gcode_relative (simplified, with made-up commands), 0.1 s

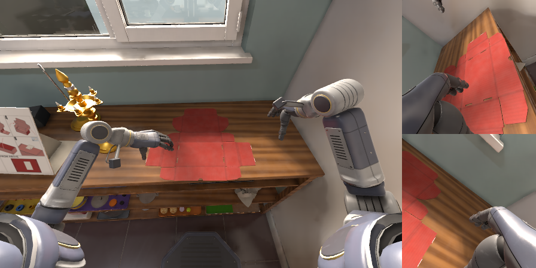R 496 -284 222, 0 0 -100, 100 0 0, 96, tips 15 -12 123, 21 106 124, 4 106 125, -13 107 122, -28 104 102. L 446 180 107, 13 -9 -99, -34 93 -13, 96, tips 15 12 123, 21 -106 124, 4 -106 125, -13 -107 122, -28 -104 102. Base. Head 0 50. Camera 110 0 631, 64 0 -77, 0 -100 0

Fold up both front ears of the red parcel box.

T2 G91 G1 X-6.7 Y0.5 Z-4.4 A-0.8 B1.4 C-0.2 S96.0
